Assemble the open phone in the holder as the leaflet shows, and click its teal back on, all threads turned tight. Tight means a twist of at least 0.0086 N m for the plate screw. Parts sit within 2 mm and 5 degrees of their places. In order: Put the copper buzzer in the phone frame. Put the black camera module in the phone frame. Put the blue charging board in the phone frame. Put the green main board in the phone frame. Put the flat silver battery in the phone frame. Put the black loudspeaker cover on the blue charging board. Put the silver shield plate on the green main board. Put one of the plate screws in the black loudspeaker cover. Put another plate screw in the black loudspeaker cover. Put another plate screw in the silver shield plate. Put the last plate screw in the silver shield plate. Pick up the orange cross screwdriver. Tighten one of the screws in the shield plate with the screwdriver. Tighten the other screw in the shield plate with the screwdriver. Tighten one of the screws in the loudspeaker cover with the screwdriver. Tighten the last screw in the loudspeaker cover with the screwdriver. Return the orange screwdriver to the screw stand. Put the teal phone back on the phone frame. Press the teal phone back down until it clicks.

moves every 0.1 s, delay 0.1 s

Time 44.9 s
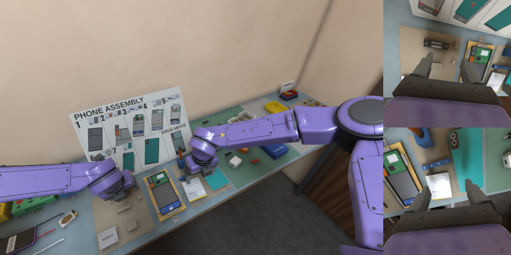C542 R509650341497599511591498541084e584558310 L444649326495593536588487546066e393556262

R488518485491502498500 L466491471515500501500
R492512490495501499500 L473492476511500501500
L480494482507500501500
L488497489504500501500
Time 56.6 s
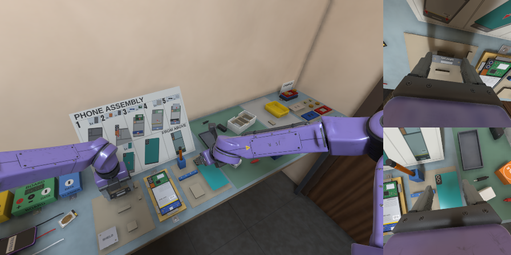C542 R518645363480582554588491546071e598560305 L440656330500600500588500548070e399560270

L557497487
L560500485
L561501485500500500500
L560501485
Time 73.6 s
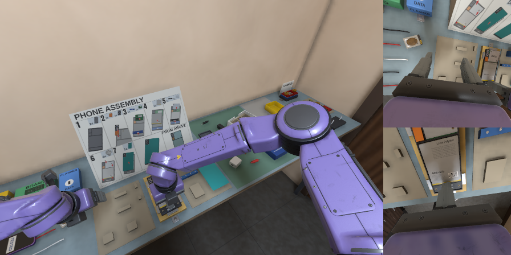C542 R484658319500600500587500549000e559564315 L425640311491587548589485544069e380549234

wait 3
R500502500
R500504500
R500506500
R500505500
R500504500
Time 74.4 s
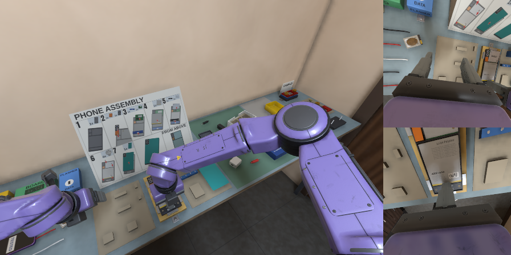C542 R484659319500600500587500549000e559565315 L425640311491587548589485544069e380549234

R500503500
hold
R501502499
hold
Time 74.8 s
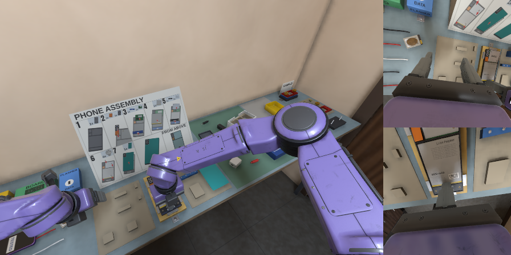C542 R484659319500600500587500549000e558565315 L425640312491587548589485544069e380549234

hold
R501502498
hold
hold
hold
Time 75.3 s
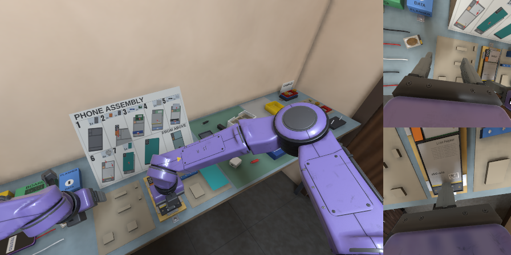C542 R484659319500600501587500549000e559565315 L425640312491587548589485544069e380549234

hold
R500497500
R500493500
R500489501
R500489501
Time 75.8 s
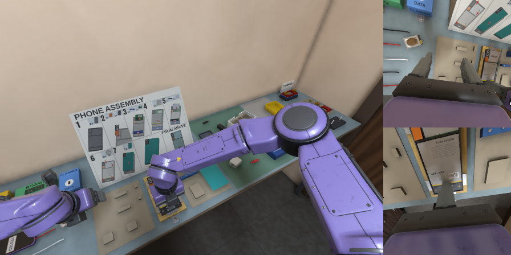C542 R484658319500600500587500549000e559564315 L425640311491587548589485544069e380549234

R500492501
hold
hold
hold
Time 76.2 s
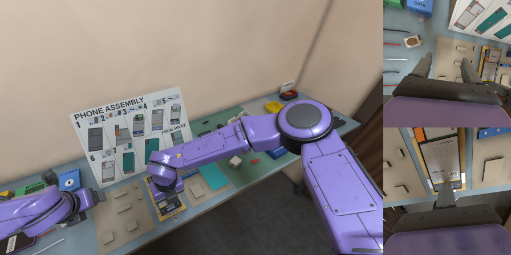C542 R484656319500600500587500549000e559563315 L425640312491587548589485544069e380549234

hold
R502500505500499500500
R504500511500497500510
R508500520500494500507
R511500527500490500500
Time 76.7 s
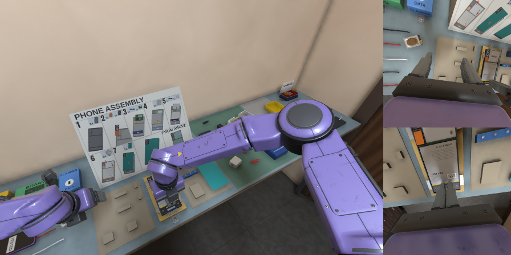C542 R485656321500600500586500550010e560564315 L425640312491587548589485544069e380549234

R514500534500486500500
R515500539500484500505
R516499541500483500500
R515500540500485500500
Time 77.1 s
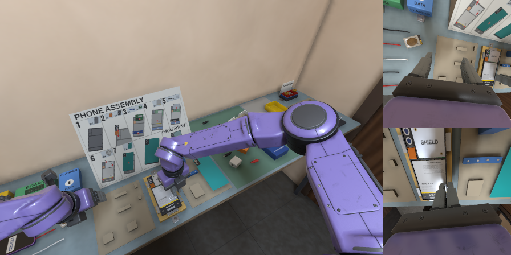C542 R489656332500600500578500563008e562564315 L425640311491587548589485544069e380549234

R514502536500489500500
R512504530
R509507521
R505508512
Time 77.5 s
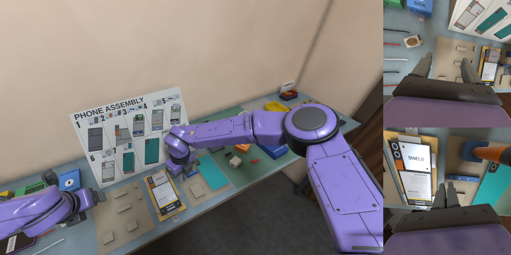C542 R493657344500600500570500572008e564566315 L425640311491587548589485544069e380549234

R502507505
hold
hold
hold
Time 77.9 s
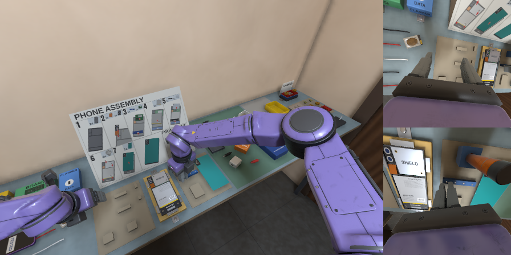C542 R494659346500600500570500572008e564568316 L425640311491587548589485544069e380549234

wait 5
R499495500
R495490499
R484489496500502500500
R472492492500505500503
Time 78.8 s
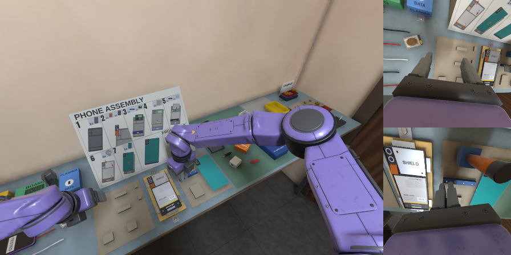C542 R494658346500600500570500572008e564567316 L425640311491587548589485544069e380549234

R463496489500511500503
R458498487500516500489
R457500487500519500500
R459501487500518500500
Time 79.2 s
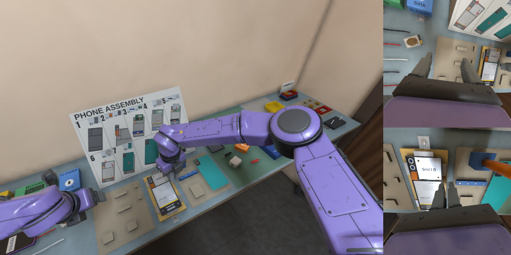C542 R483655343500600500576500565003e555567315 L425640311491587548589485544069e380549234

R462501488500514500500
R466502490500509501500
R474504492
R483505495
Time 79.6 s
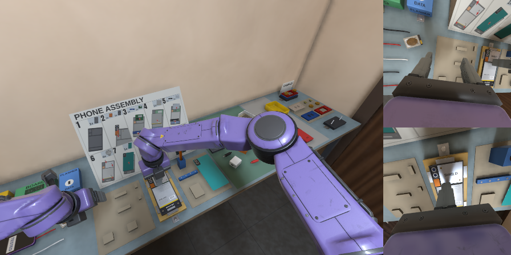C542 R471656339500600500586500550000e544570314 L425640311491587548589485544069e380549234

R491504497500501500500
hold
hold
hold
